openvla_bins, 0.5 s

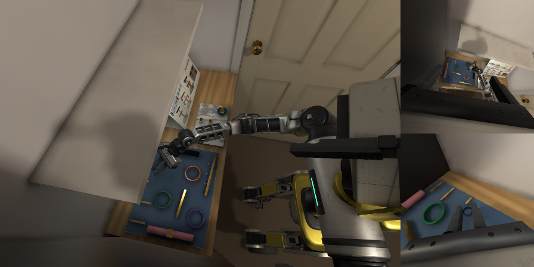R -200 163 844, -68 69 23, -59 -71 39, 21. L 100 75 193, -67 6 74, 26 -92 31, 110. Base. Camera 887, -1 -48 -88

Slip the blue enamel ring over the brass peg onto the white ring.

194 60 150 127 130 133 35 128 128 128 128 128 128 255 128 128 128
